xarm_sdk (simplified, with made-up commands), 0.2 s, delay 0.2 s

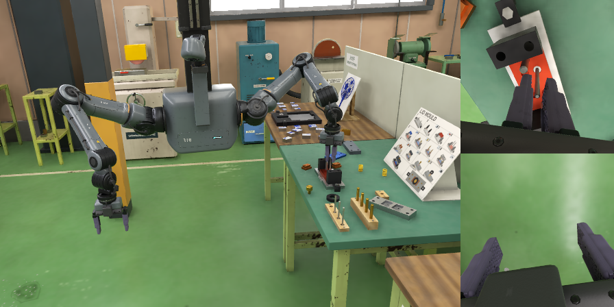R 363 -393 782, 0 0 -100, 0 -100 0, 94. L 198 551 913, 0 0 -100, 58 82 0, 16. Base. Camera 1717 -99 1574, -92 12 -36, 15 99 -4
right.set_servo_cartesian([362.9, -393.5, 782.2, 180.0, 0.0, 0.0])
right.set_gripper_position(850)
left.set_servo_cartesian([198.2, 550.5, 912.9, 180.0, 0.1, 144.9])
left.set_gripper_position(142)
base.move(0.0, 0.0, 0.0)

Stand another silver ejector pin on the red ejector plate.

right.set_servo_cartesian([362.9, -393.4, 782.3, 180.0, 0.0, 0.0])
left.set_servo_cartesian([203.9, 548.7, 940.7, 179.9, 0.1, 143.8])
